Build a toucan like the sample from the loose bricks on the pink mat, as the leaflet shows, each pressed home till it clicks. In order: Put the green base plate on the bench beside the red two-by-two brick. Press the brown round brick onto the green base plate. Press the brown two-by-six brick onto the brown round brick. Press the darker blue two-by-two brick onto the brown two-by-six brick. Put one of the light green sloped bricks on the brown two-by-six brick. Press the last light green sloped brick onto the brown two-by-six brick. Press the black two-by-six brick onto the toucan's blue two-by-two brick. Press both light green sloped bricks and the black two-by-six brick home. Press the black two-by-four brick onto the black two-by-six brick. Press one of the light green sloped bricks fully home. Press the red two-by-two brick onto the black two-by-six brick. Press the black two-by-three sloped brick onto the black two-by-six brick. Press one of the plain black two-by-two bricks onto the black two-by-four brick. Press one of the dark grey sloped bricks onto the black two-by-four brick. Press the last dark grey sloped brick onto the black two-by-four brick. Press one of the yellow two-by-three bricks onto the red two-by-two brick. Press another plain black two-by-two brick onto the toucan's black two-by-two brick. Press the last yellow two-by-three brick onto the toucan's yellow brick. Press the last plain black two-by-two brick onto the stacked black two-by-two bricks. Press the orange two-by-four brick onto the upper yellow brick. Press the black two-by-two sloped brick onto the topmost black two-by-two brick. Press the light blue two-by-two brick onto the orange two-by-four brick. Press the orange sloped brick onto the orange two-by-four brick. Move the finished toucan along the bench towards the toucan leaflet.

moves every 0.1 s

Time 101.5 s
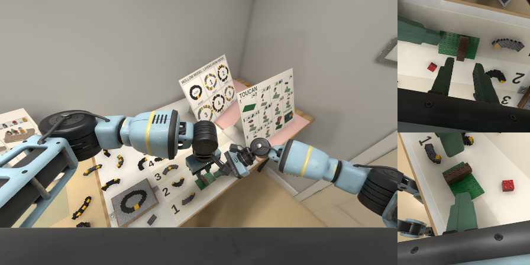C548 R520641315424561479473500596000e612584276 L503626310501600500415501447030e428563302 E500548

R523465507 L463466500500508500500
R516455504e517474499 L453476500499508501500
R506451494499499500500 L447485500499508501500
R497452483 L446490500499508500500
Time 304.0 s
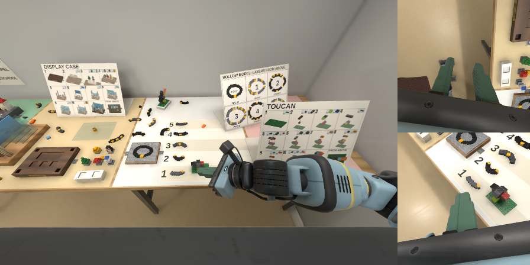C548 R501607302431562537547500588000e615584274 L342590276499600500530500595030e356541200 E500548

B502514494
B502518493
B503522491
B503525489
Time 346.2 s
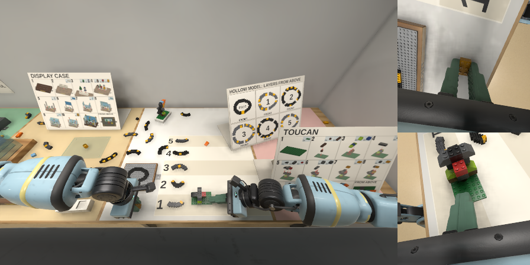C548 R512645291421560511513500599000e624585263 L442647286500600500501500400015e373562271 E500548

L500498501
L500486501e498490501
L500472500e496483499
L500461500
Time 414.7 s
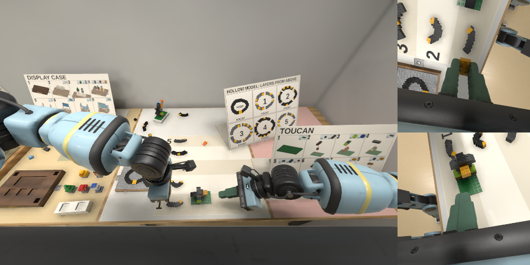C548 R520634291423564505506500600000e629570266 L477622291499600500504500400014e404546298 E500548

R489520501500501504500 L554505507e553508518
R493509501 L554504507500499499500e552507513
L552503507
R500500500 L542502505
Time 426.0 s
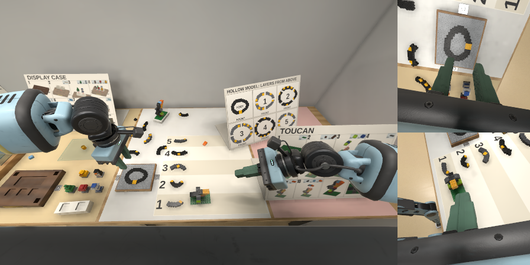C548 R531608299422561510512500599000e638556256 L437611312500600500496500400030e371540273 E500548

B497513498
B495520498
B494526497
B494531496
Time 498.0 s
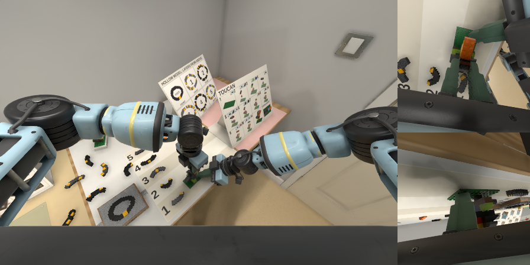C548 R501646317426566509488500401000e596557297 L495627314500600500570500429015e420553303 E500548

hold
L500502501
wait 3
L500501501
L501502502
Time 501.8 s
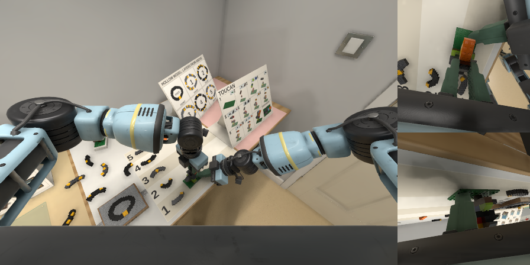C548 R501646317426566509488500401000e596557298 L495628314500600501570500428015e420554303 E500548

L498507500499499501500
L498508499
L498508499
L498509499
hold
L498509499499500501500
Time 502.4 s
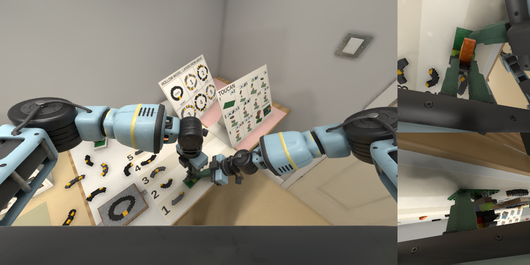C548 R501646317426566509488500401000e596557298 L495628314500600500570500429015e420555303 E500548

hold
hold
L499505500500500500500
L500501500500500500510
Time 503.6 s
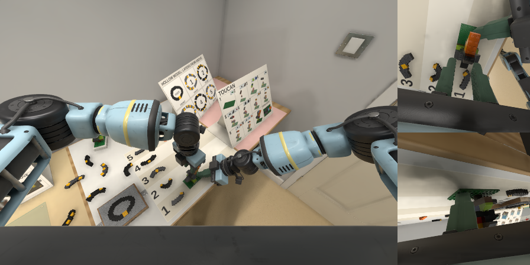C548 R501646316426566509488500401000e596557297 L490624313500600500572500430026e417552302 E500548

R513487498 L458491499500494500500e460490488
R522475498 L452489498500493500500e455488484
R523463497 L450488497500493500500e453489480
R519455495 L449489496499494500500e454491476
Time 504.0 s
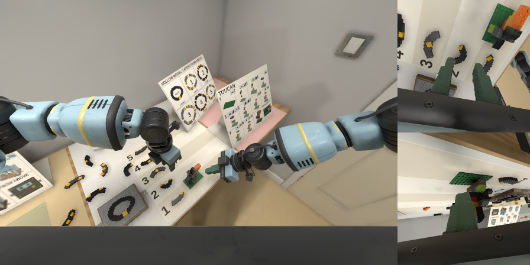C548 R510633315426567509488500401000e603546295 L470619313500600501578500438030e399548295 E500548

R519453489 L448488497499494500500
R520459481 L451489498499493500500
R516475482 L466493498
R510488488 L482496499500498501500
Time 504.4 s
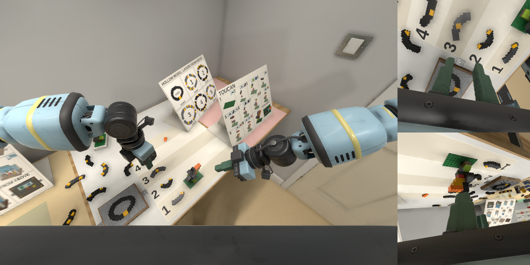C548 R517618309426567509488500401000e611530289 L452615312501600500583500444030e382545284 E500548

R507495492 L490498500500498501500
R507496494 L491498501
R506496493 L490498500500499500500
R506496492 L490498499500499500500
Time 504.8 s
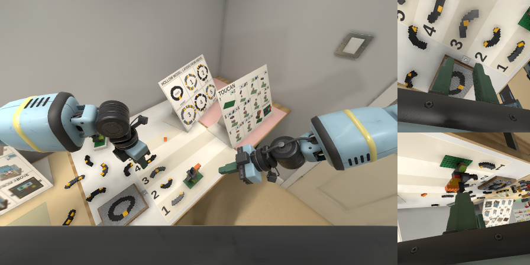C548 R520616306426567509488500401000e614527285 L448614312500600500584500446030e379545281 E500548

R507496492 L490498499500498500500
R507496493 L490498499
R507495492500499500500 L491498500500499500500
R507495492e511502490 L490498500500499500500
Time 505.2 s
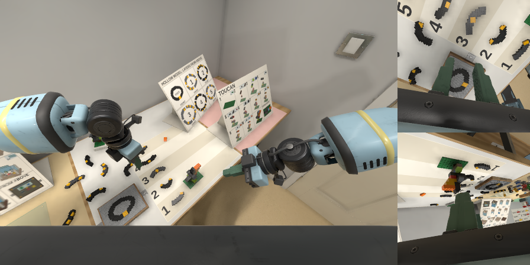C548 R523614302426567508489500401000e617525282 L444613312500600500585500447030e376545278 E500548

R507495491e516505487 L491498500
R510496489 L493499500499499500500
R514495487e523508479 L494499500
R514495486e523508478 L494498500500499500500
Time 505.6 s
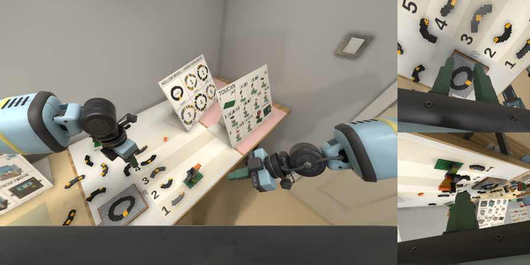C548 R527612298426567508489500401000e623527277 L441612312500600500586500448030e374544275 E500548

R512495488e519507480 L493498499
R510496489e516505482 L493499499500499500500
R510496489 L493499500500498500500
R513496485
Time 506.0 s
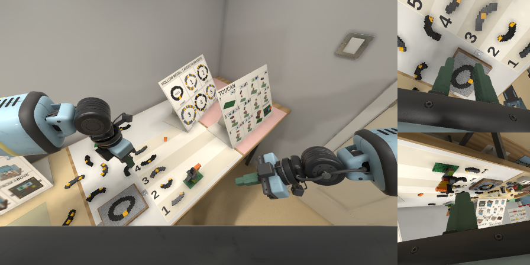C548 R532610293426567509489500401000e631529268 L438611312500600500587500450030e372544273 E500548

R516493483 L499499500
R512496487
R504499495
hold
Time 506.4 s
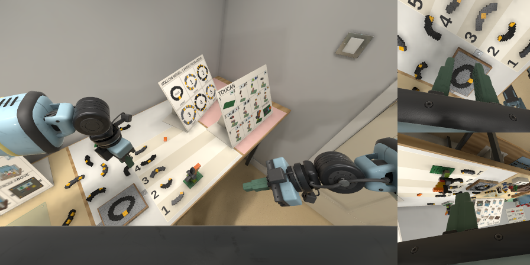C548 R535609289426567509489501401000e637532259 L438611312500600500587500450030e371544273 E500548

hold
hold
hold
L500500499
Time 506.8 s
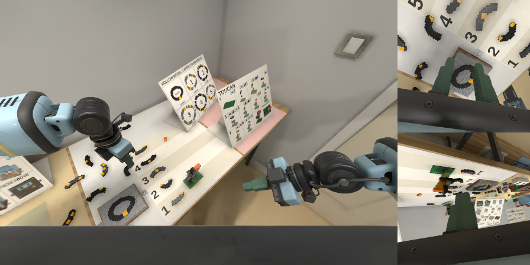C548 R535609289426567509489500401000e637532259 L438611312500600500587500450030e371544273 E500548

L500500499
hold
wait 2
B502498507
B506494520
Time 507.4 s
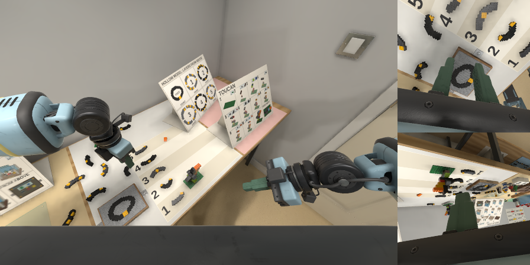C548 R535609289426567509489500401000e637532259 L438611311500600500587500450030e372544273 E500548

B510489536
B514486549
B518483560
B520480567
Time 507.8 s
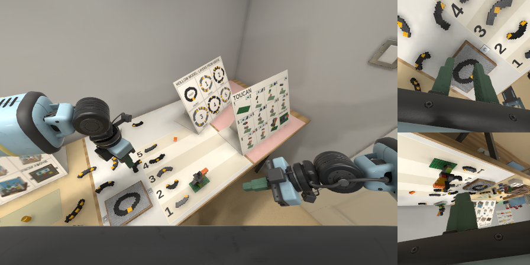C548 R535609289426567509489501401000e637532259 L438611311500600500587500450030e371544273 E500548

B521479571
B521480571
B521481568
B518483562
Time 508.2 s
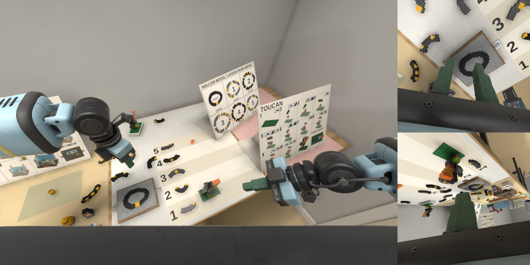C548 R535609289426567508489500401000e636532259 L438611311500600500587500450030e371544273 E500548

B515485552
B511489539
B507493524
hold
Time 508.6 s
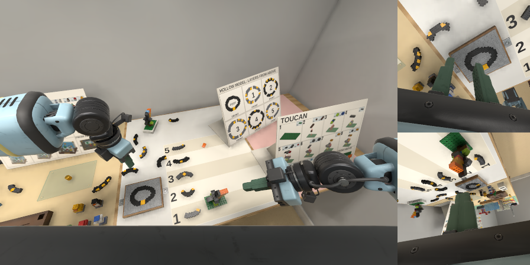C548 R535609289426567508489500401000e636532259 L438611311500600500587500450030e371544272 E500548

hold
hold
hold
hold
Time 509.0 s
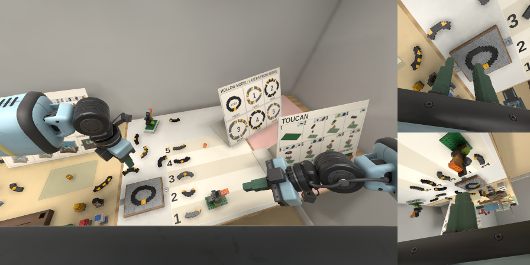C548 R535609289426567509489500401000e637532259 L438611311500600500587500450030e372544273 E500548

hold
hold
R499500500 L497500499
R497500502 L486501497
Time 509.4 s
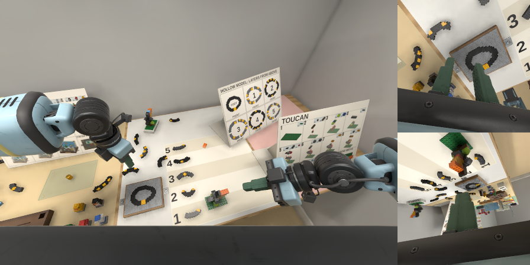C548 R535609289426567509489500401000e637532259 L437611311500600500587500450030e371544272 E500548

R495500503500499500500e498504505 L472502495
R495499502e499505503 L459504493
Re501502500 L452504491
L449503490
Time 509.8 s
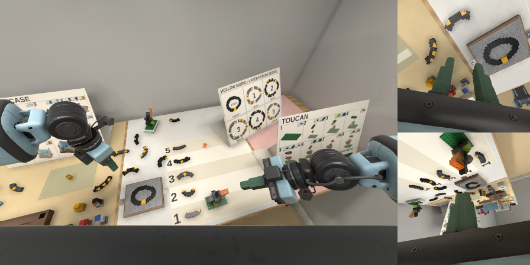C548 R534609290426567508490501401000e636533261 L421612309500600500587500450030e363545259 E500548

L449504490
L449504491
L449504491
L449504491
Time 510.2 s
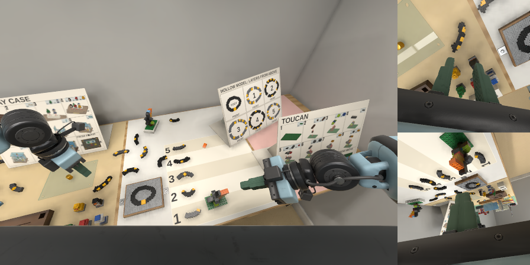C548 R534609290426567508490500401000e636533261 L399614304500600500587500450030e356546241 E500548

L450504491
L450504491
L449504491
L449504491
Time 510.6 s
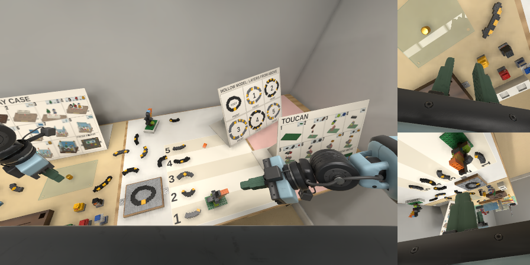C548 R534609290426567508490500401000e636533261 L377616301500600500587500450030e354547228 E500548

L449504491
L449504491
L449504491
L449503491e500502492
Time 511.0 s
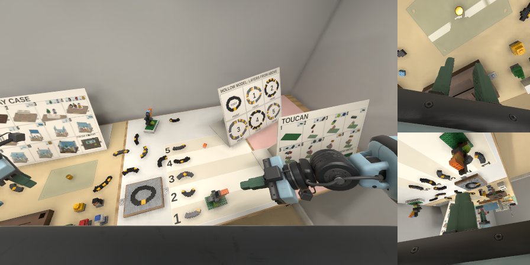C548 R534609290426567508490500401000e636533261 L355617297500600500587500450030e354546221 E500548

Re500498500 L449504491e500503495
L449504491e501502499
L449504491500499500500e500500505
R500502500 L450510490e501501509
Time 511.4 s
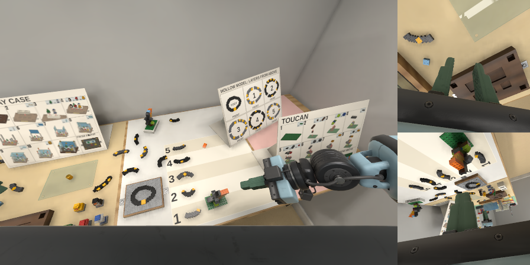C548 R534609290426567508490501401000e636533261 L332619293501600500587499451030e354547221 E500548

L452512492500500501500
L455519493
L462526494
L476527496
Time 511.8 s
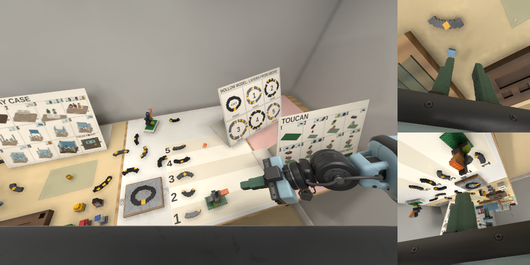C548 R534609290426567508490500401000e636533261 L313627289501600500587500451030e354548229 E500548

L489524498
L497514499
hold
hold
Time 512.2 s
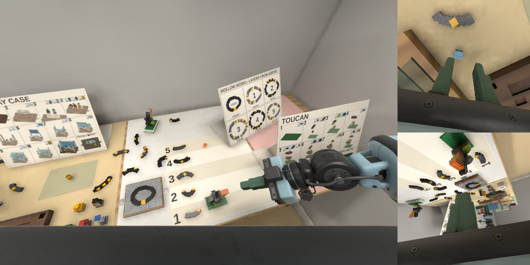C548 R534609290426567508490500401000e636533261 L310634289500600500587500451030e354549233 E500548

hold
hold
L500501501
L500501502
hold
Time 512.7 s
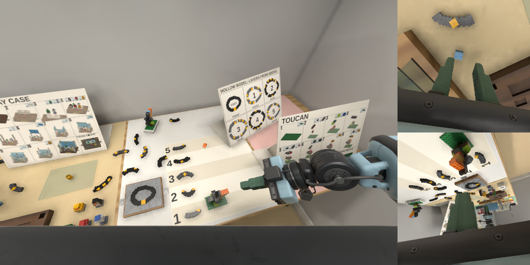C548 R534609290426567508490500401000e636533261 L310634289500600500587500451030e355549233 E500548

hold
hold
L497511500
L494522500
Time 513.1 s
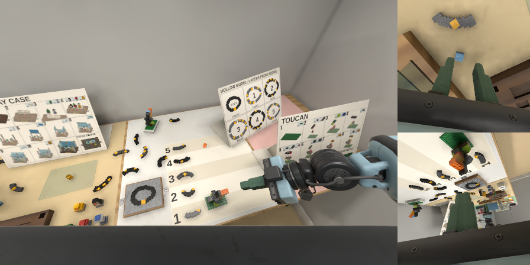C548 R534609290426567508490501401000e636533261 L309637289500600500587500451030e355550235 E500548

L494526501
L496523501
L498520500
L499517500
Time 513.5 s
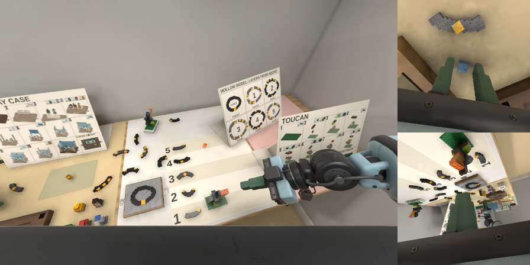C548 R534609290426567508490500401000e636533261 L308647289500600500587500451030e357555242 E500548

L500510500
hold
L500500500
hold
L500500500500500500470
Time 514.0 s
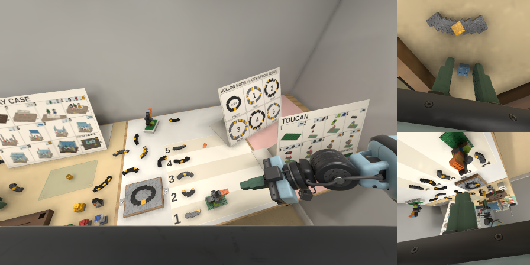C548 R534609290426567508490500401000e636533261 L308649289500600500587500451030e357556243 E500548

hold
hold
hold
R500502500 L500498500
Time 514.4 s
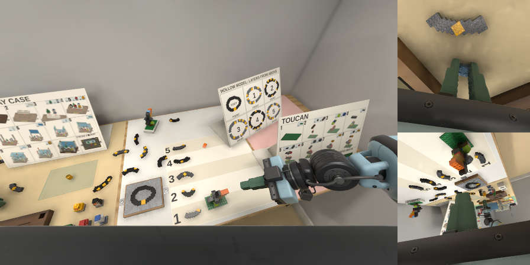C548 R534609290426567508490500401000e636533261 L308648289500600500587500451015e357556243 E500548

R499513500e500510504 L500485500
R498525500e499522507 L500470500
R498537500e497530510 L502457500500502500500
R498544500499500501500e496535510 L506452500500504499500
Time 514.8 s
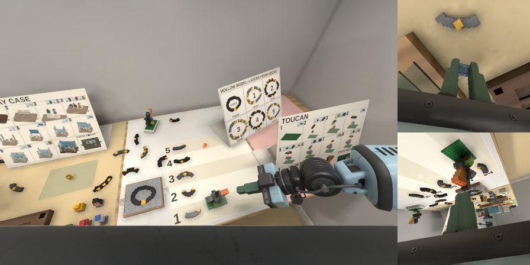C548 R533621290426567508490500401000e635541264 L308634290500600500586500449015e355551237 E500548

R497547500e496540507 L520458500499505499500
R496544500500500500500e495540504 L536468500499505500500
R493532500e494533503 L547478501500505500500
R491520501e494525502 L552488501500505499500
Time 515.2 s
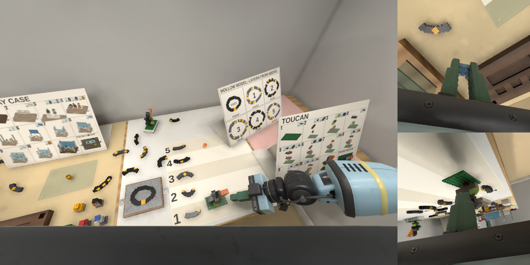C548 R531636290426567507490499400000e632557267 L321622290499600500582501443015e354547222 E500548

R494510501 L554496501500505499500
L555499501500505499500e500502486
L555500501499505499500e500503491
L555500501499506499500e499502496
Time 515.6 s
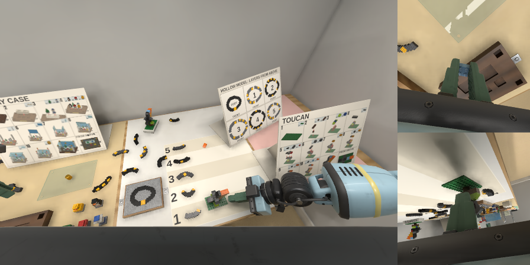C548 R529638290426567507490500401000e632561267 L347620290499600500577500437015e354547215 E500548

L555500502500506499500e500500499
R499501500 L555502501500505499500
L554501501500505500500
L554500501500505500500
